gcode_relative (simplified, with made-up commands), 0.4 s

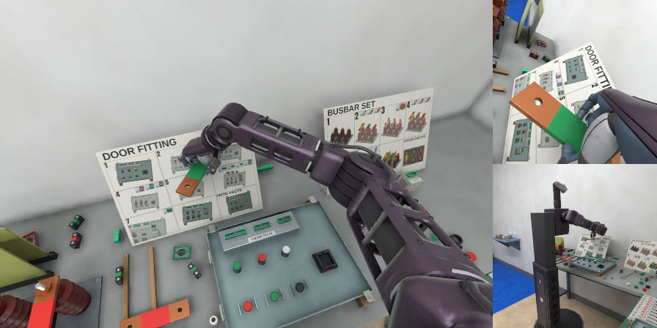R 547 45 227, -1 0 -100, 50 86 0, 22, tips 14 15 92, 15 62 92, 5 37 53, -8 36 48, -17 32 45. Base. Head -9 49. Camera 131 -18 713, 65 -10 -75, -15 -99 0

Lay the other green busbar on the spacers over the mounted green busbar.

G91 G1 X-0.2 Y1.6 Z0.0 A0.0 B0.0 C0.0 S6.9
M100 (base) -22.3 35.9 8.5
